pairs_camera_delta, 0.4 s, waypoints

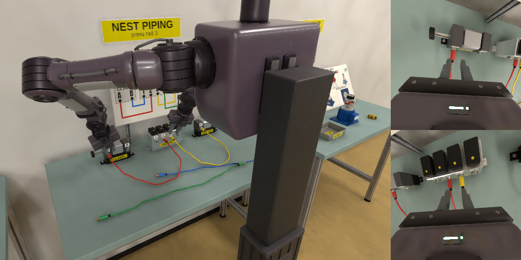R -103 7 1277, -39 69 61, 86 2 51, 27. L -368 86 1140, -4 58 82, 80 -46 37, 22. Base. Camera 702, 1 -89 -46

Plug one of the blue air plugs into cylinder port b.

R: position x=+161 y=+5 z=+6 rotation rx=-1.5 ry=+26.8 rz=+8.5 | L: position x=+83 y=+4 z=-13 rotation rx=-4.2 ry=-19.0 rz=-7.7 grip=+5 | base forward=+0 left=+0 turn_left=+0.0
